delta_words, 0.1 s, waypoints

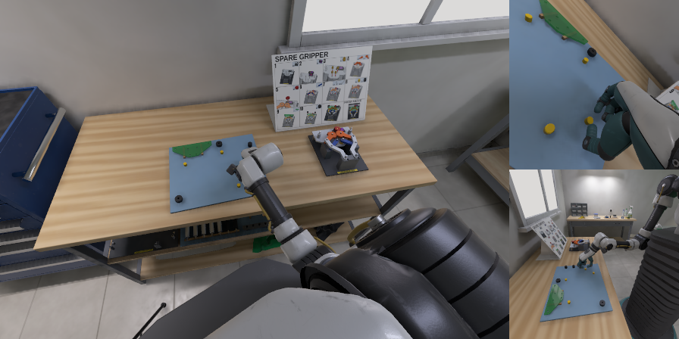R -17 673 492, -1 100 3, -38 -3 93, 10, tips 17 29 106, 18 65 108, 7 43 74, -10 40 66, -22 39 60. Base. Head -31 53. Camera 1494, 0 80 60, 100 0 0

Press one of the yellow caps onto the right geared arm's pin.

R left 1 down 11 tipaway 1 tipleft 1 close 2t500502500i500498500m500500500r500500500l500500500 B500500500 E500500
